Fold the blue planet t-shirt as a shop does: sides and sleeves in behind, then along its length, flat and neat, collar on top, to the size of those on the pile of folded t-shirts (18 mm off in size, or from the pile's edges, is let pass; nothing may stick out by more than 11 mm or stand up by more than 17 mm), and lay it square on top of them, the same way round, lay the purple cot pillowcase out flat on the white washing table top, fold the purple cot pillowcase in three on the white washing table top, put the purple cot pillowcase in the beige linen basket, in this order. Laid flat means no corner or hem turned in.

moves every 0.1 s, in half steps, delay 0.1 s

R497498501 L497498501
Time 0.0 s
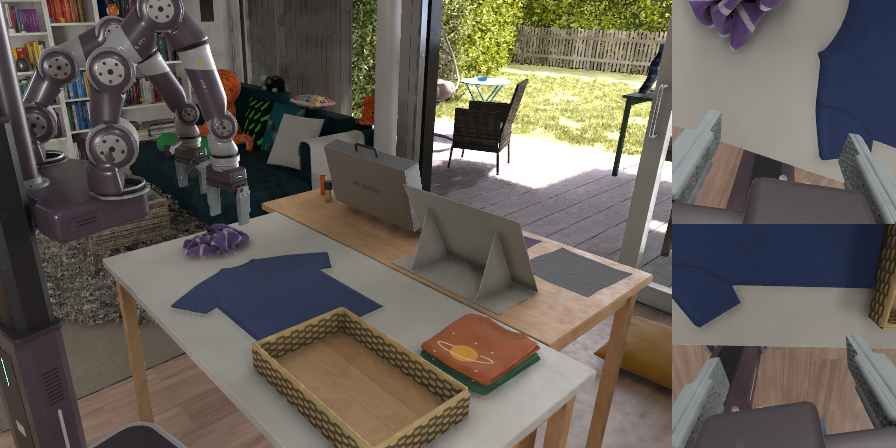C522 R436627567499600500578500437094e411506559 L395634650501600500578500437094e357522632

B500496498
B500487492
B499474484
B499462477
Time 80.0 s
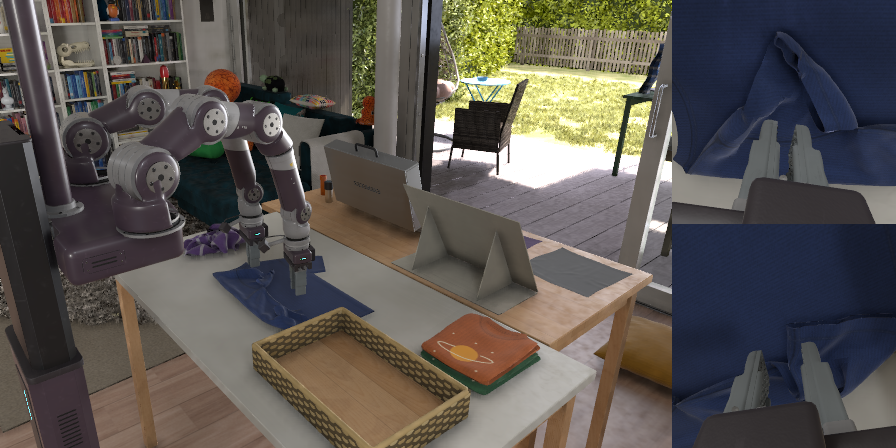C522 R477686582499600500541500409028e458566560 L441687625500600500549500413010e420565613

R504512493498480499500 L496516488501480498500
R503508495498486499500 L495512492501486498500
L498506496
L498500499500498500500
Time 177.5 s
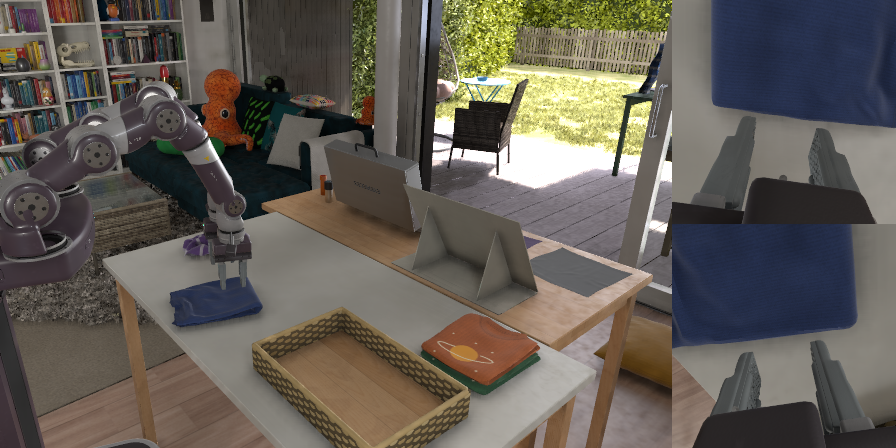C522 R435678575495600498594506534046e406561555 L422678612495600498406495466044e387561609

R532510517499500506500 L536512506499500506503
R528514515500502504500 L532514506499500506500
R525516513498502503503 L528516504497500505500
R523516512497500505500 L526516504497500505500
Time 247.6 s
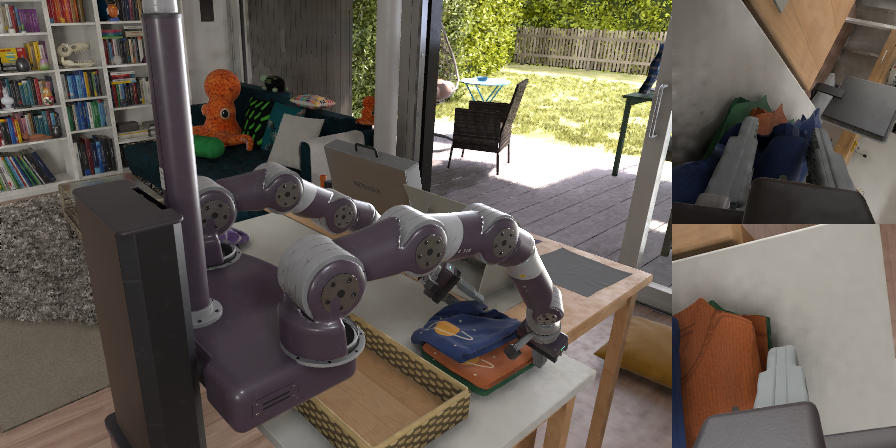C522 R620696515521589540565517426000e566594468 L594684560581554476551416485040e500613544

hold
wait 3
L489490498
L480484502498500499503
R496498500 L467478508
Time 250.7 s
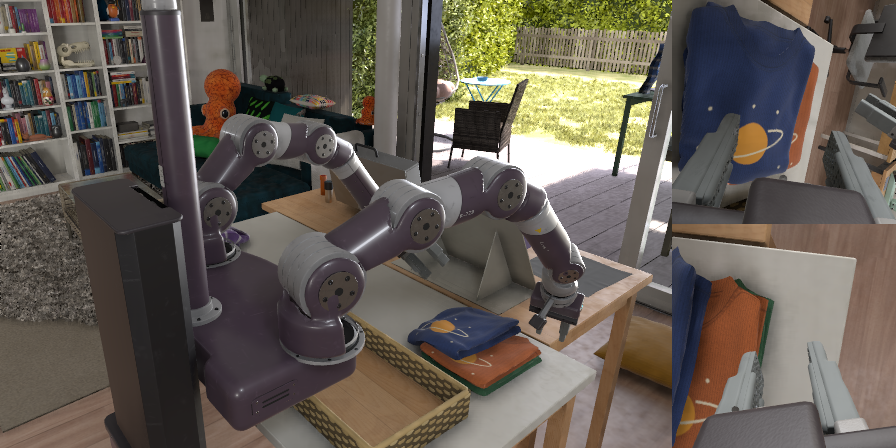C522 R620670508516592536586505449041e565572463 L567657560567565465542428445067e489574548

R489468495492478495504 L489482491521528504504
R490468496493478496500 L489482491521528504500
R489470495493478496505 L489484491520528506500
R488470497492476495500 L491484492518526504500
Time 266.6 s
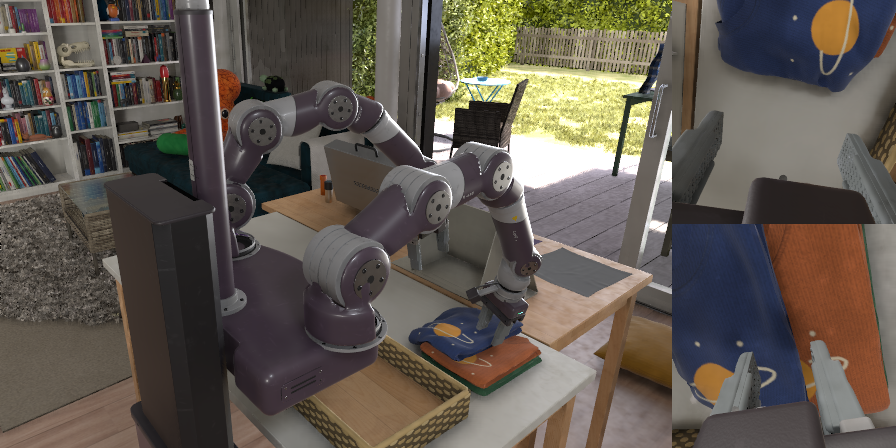C522 R590683522487597523548526416042e565571483 L561648556516598506426516434091e500551532

R497526501498500499500
R497520501
hold
hold
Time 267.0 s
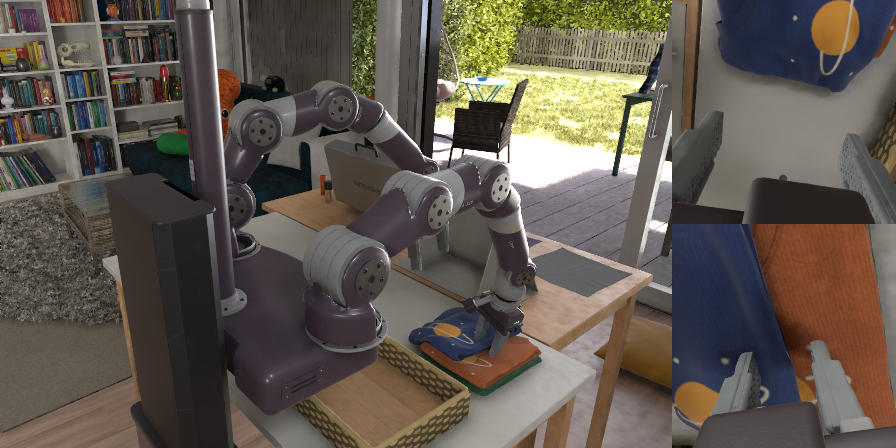C522 R590689522488597520548524416042e566577485 L561648556516598506426516434091e500551532

R498498499
hold
R498498499498500499500
hold
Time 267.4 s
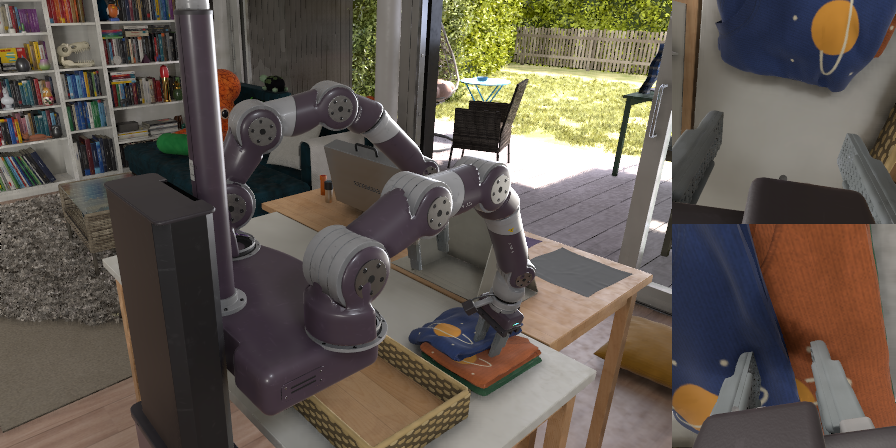C522 R590690522488597520548524416042e566577485 L561648556516598506426516434091e500551532

R498500499
R498502499
R498504499
R498504499
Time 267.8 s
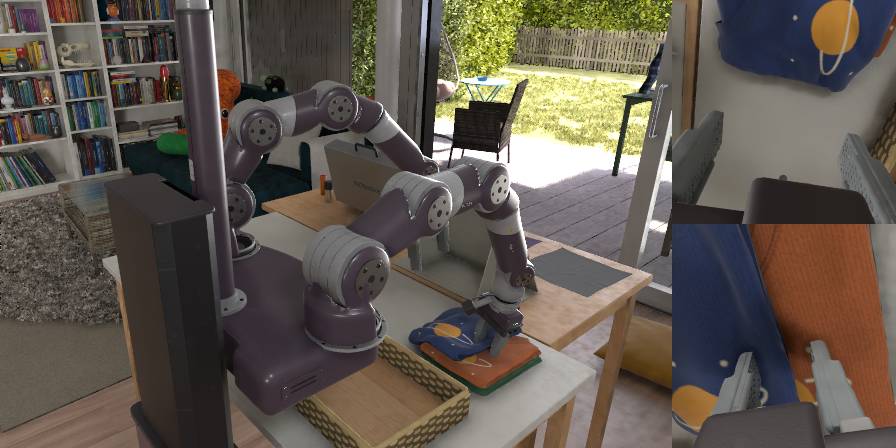C522 R590690522488597520548523416042e566577485 L561648556516598506426516434091e500551532

R497504501
hold
hold
R498502499
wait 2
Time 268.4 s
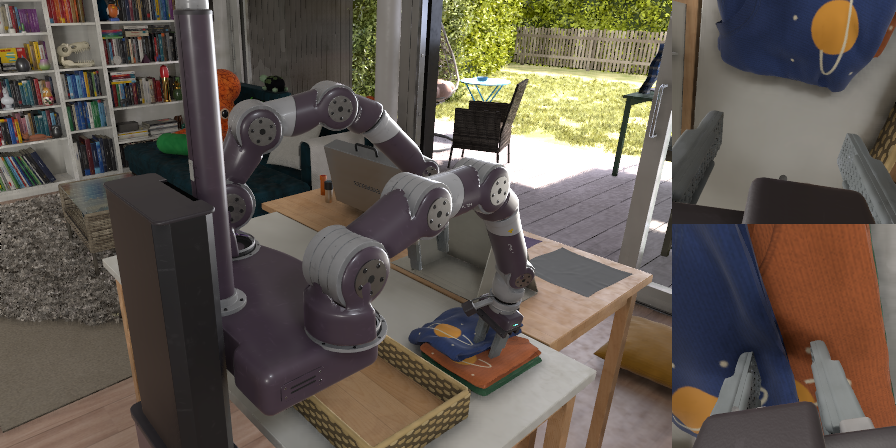C522 R590691522488597520548523416042e566578485 L561648556516598506426516434091e500551532

R498500499504500500500
R497500501508500503500
R497500501507500504500
R497502501507500504500
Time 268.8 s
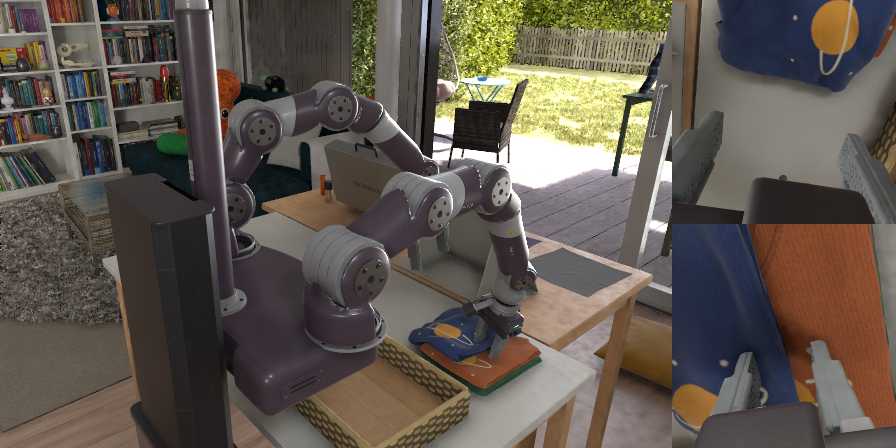C522 R590691522487596523548526416042e566578484 L561648556516598506426516434091e500551532

R497502501507500504500
hold
hold
R498502499501500498496
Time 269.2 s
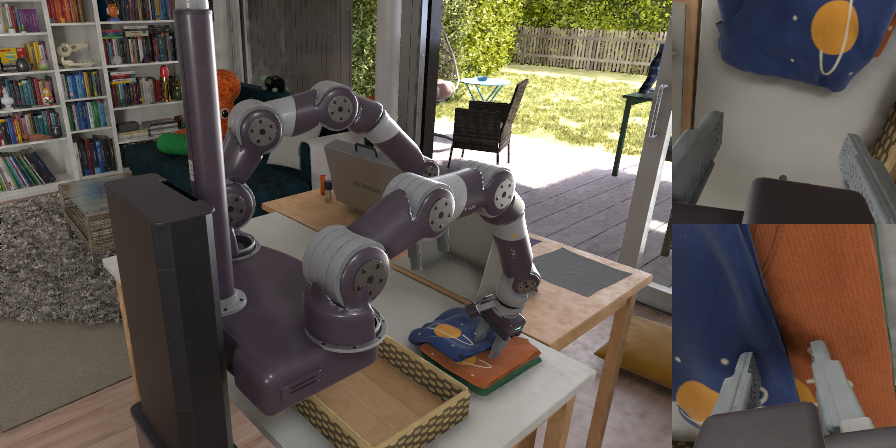C522 R590691522485595526547530417042e567579483 L561648556516598506426516434091e500551532

R498500499493500496500
R497498501488500493497
R496498502
R496498502500500500496
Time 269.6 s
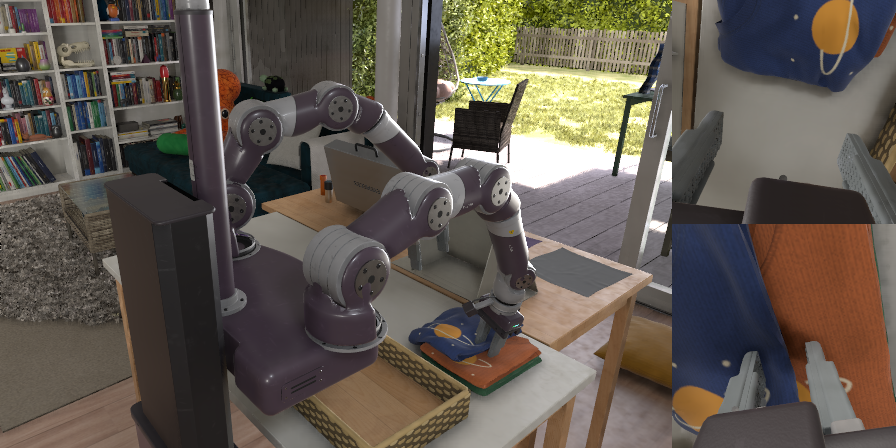C522 R590691522488597521549524416034e566578485 L561648556516598506426516434091e500551532

R496498502505500503500
R496498502507500504496
R495498504507500504500
R495500504508500503495
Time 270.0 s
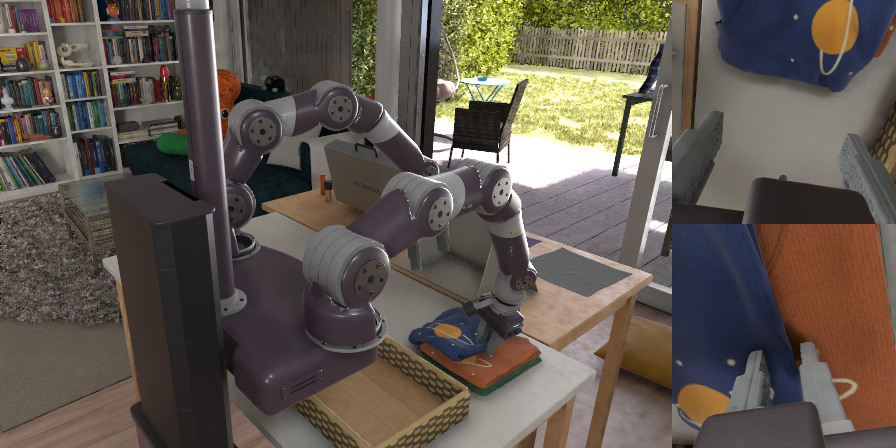C522 R590690523486596524548528417027e566578484 L561648556516598506426516434091e500551532

R495500504508500503500
R496500502508502505496
R496500502510502506500
R496498502512500507496
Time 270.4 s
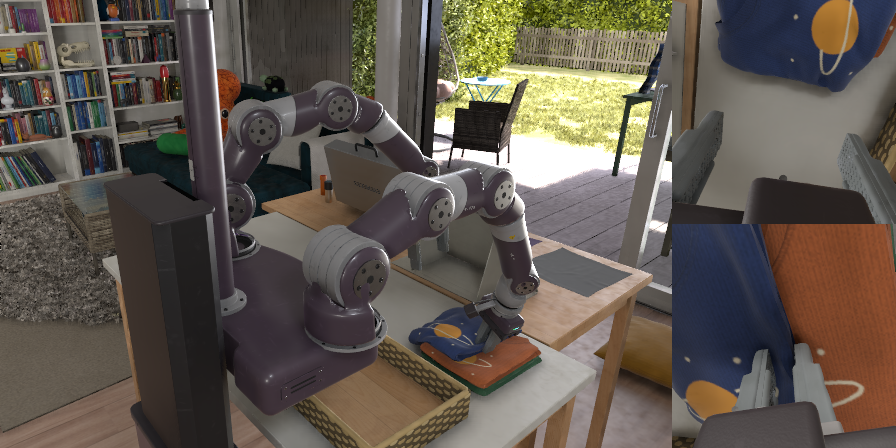C522 R589690524483594530546535418018e567579483 L561648556516598506426516434091e500551532

R495500504514498508500
R495500504515500510496
R495500504518500509500
R495498504518500509497
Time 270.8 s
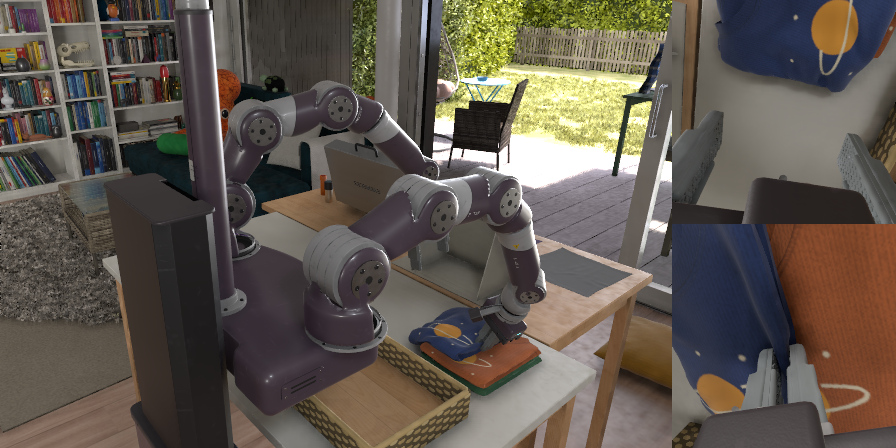C522 R589690525477589540544546423011e569581480 L561648556516598506426516434091e500551532

R494498501514500508500
R494500501507500504500
hold
hold
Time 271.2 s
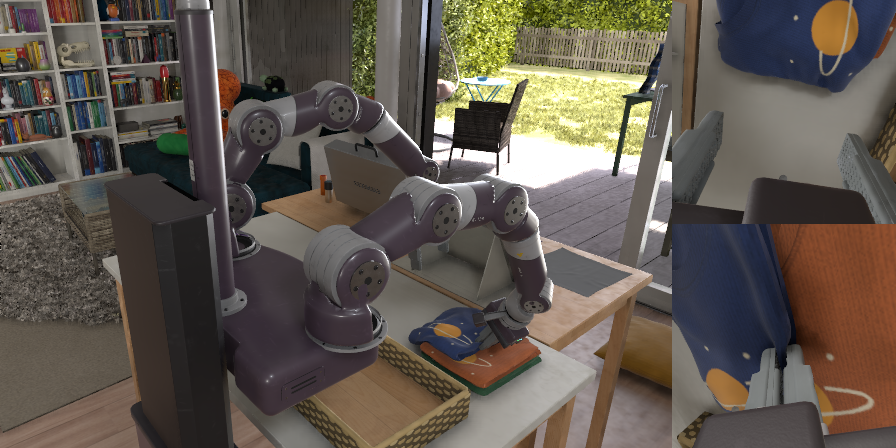C522 R588690525473584547542554427007e571584477 L561648556516598506426516434091e500551532

hold
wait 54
R497496501
R498492499
R497488498
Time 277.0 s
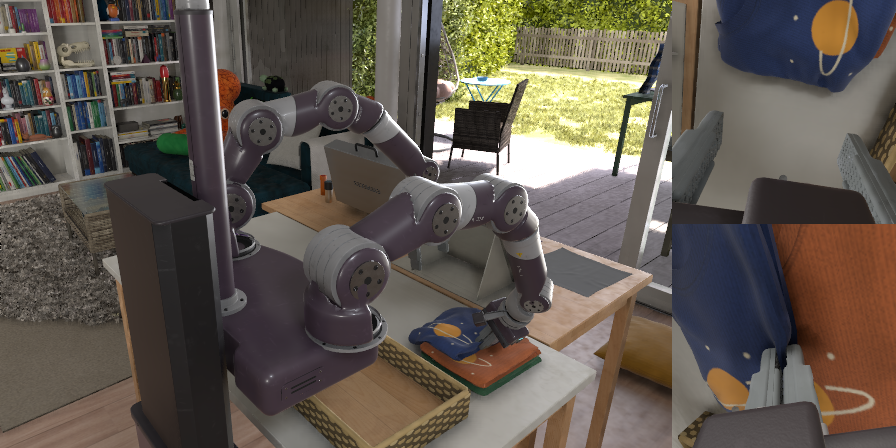C522 R588689525473584547541554427006e571584477 L561648556516598506426516434091e500551532

R498486496500500500495
R499482497
R500480496
R500480496
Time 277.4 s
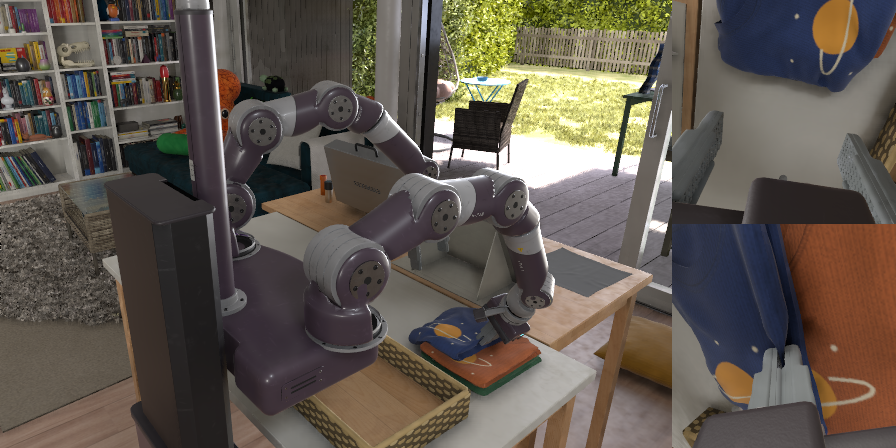C522 R589686525473584547542554427004e571581477 L561648556516598506426516434091e500551532

R499482497
R499486497
R499490497
hold
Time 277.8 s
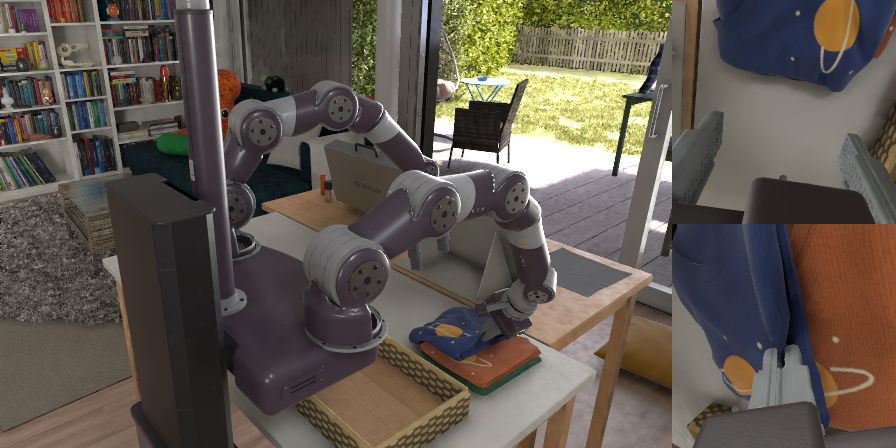C522 R589683524473584547542554427004e571578476 L561648556516598506426516434091e500551532

hold
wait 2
R497502501
R496506502
R494510506
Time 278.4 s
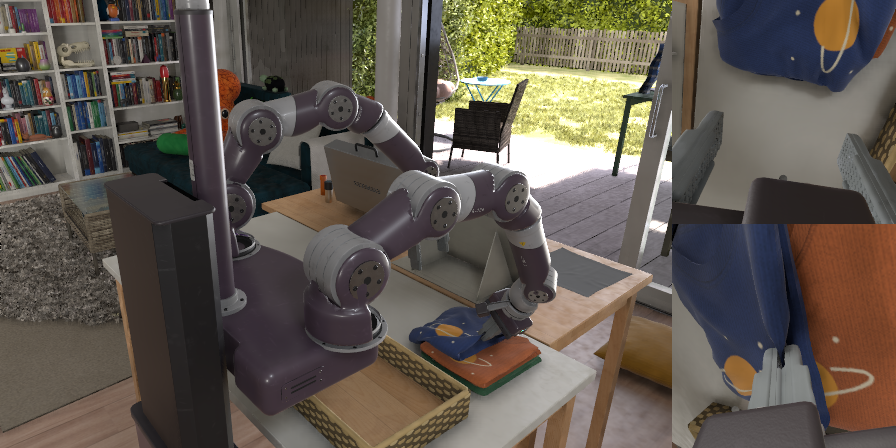C522 R589683524473584547541554427004e571578476 L561648556516598506426516434091e500551532

R494514506
R494516506
R494516506
R495514504
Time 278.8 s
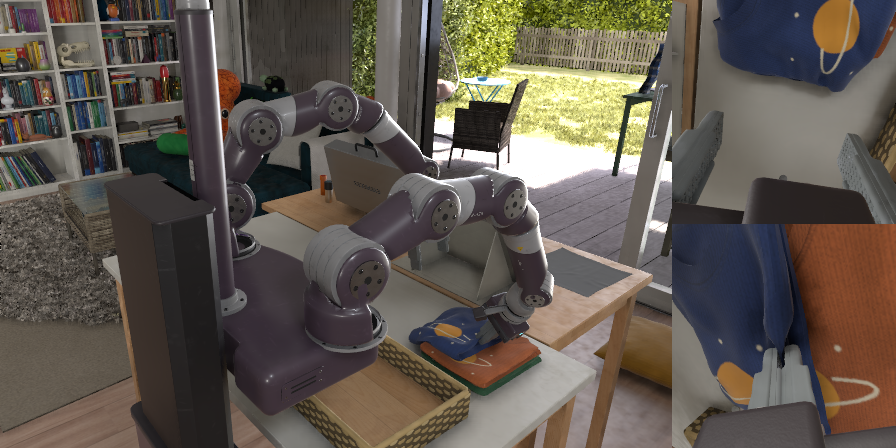C522 R588687526473584547542554427004e571581477 L561648556516598506426516434091e500551532

R496508502
R497504501
hold
hold
hold
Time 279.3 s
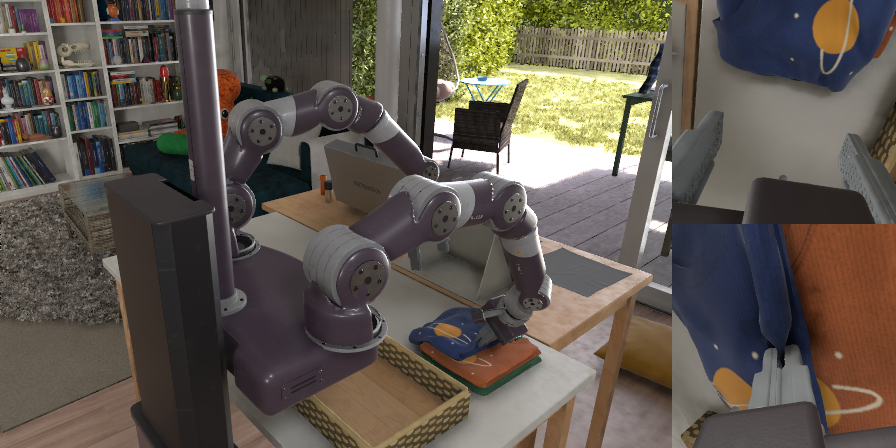C522 R588689526473584547541555427004e571583478 L561648556516598506426516434091e500551532

R498502496497500498510
R499502494493500496508
R500502493492500495500
R501502491488500493509
R504500490485500490500
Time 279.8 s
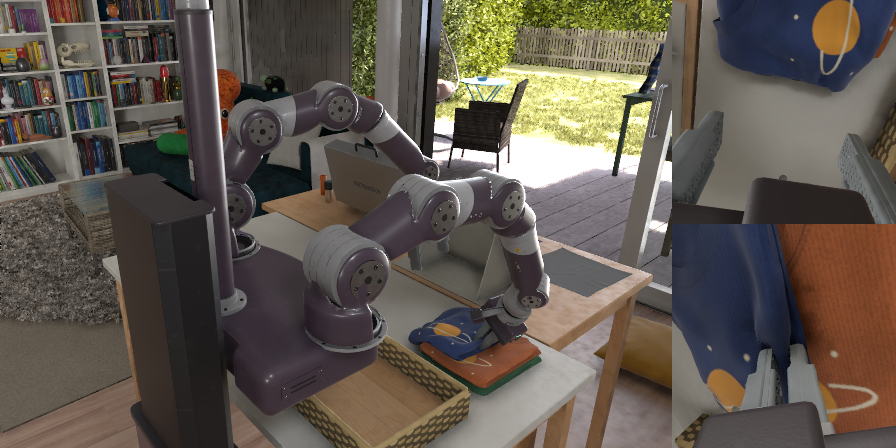C522 R588689525475586544543551425012e570582478 L561648556516598506426516434091e500551532

R503504488482500491510
R504502490484500492500
R504502493485500490510
R501498494483500489500
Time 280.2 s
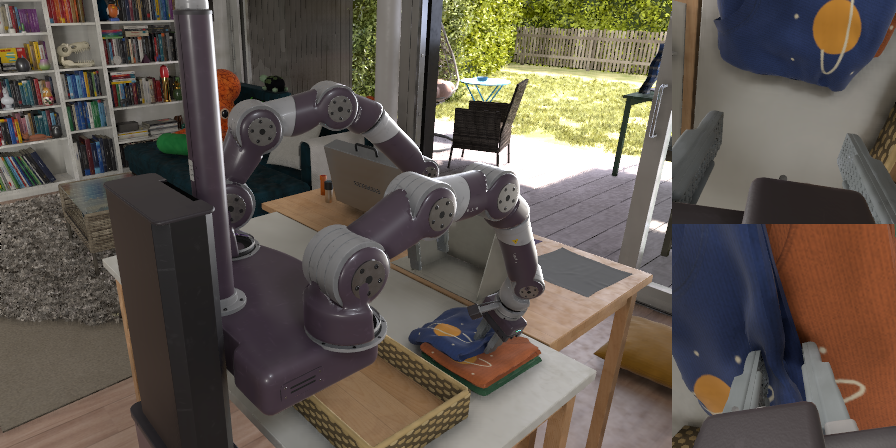C522 R589689524480592534545539420030e568579481 L561648556516598506426516434091e500551532

R500496496483500489508
R499492497486500492500
R499486497488500493506
R498474499490500494500
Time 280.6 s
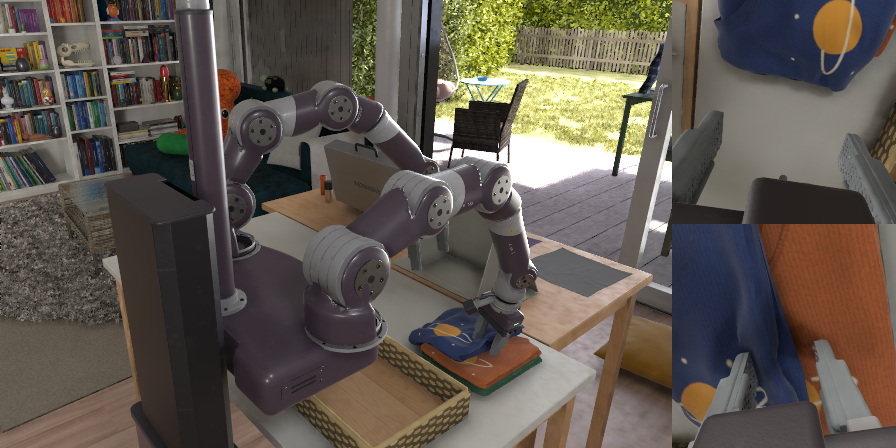C522 R590689522488597522548525416053e565576485 L561648556516598506426516434091e500551532

R497462501492500495503
R496464502493500496500
R498472503495500497500
R497486501
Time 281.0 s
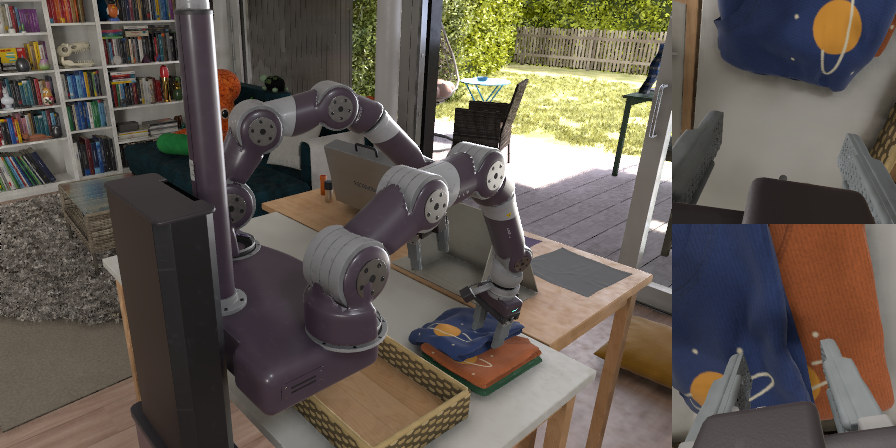C522 R590682523492598516548518414056e562570486 L561648556516598506426516434091e500551532

R498494499
hold
hold
R497502501
R496508502
